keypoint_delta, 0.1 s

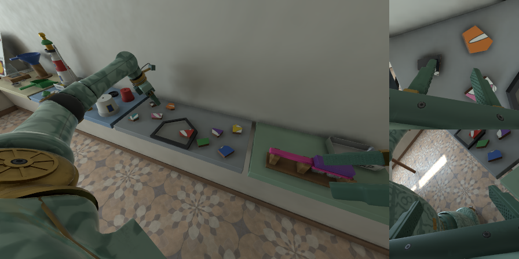R 231 207 120, -75 57 35, 62 39 68, 110. L -204 383 634, 31 93 21, 59 -1 -81, 58. Camera 436, 0 68 73, 100 0 0

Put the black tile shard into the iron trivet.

R500500500 L479506525499501510491500504
